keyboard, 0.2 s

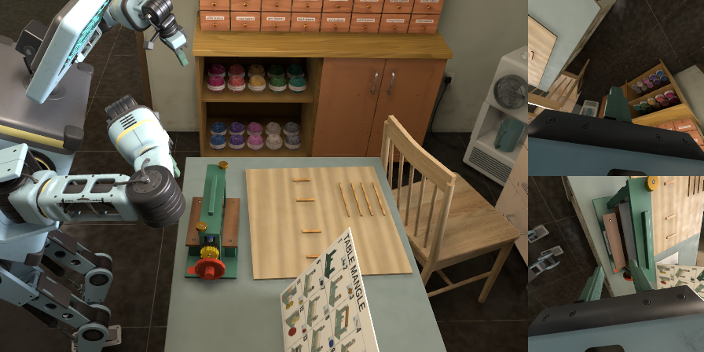R -225 885 1023, 39 92 1, 92 -39 0, 45. L -235 816 1513, 29 94 20, -58 0 82, 0. Base. Camera 1128, 2 65 76, 100 -4 0

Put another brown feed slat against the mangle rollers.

R> a3 r8
